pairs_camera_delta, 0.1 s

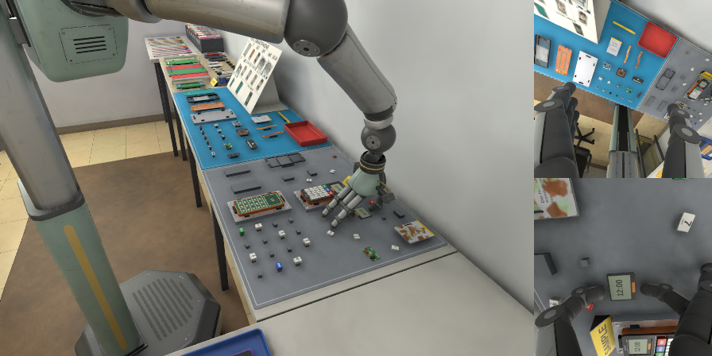R 257 96 851, 0 82 57, -93 21 -29, 44, tips 0 -32 129, 23 102 129, 0 30 130, -23 103 129. L -59 -543 1031, 0 83 56, 65 43 -63, 126, tips 0 76 145, 23 -74 147, 0 -74 147, -23 -74 147. Base. Camera 557, 0 -83 -56

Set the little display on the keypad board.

R: position x=+0 y=+1 z=+0 grip=-6 thumb thumb_x=+0 thumb_y=+5 thumb_z=+0 index index_x=+0 index_y=+0 index_z=+0 middle middle_x=+0 middle_y=-3 middle_z=+0 ring ring_x=+0 ring_y=+0 ring_z=+0 | L: position x=+0 y=+0 z=+0 rotation rx=+0.0 ry=+0.0 rz=+0.1 | base forward=+0 left=+0 turn_left=+0.0
